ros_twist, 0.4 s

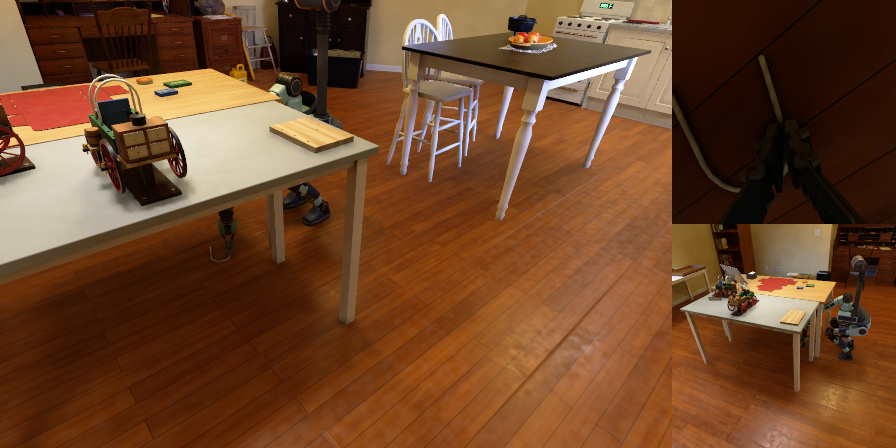R 515 107 22, 3 0 -100, -92 40 -3, 4. Base. Camera 1252 1767 1320, -56 -63 -54, -76 65 3

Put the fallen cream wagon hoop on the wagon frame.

twist: {linear: {x: 0.000, y: 0.000, z: 0.027}, angular: {x: 0.00, y: 0.00, z: 0.00}}
gripper: {position: 0.000}
cmd_vel: {linear: {x: 0.000, y: 0.000}, angular: {z: 0.000}}
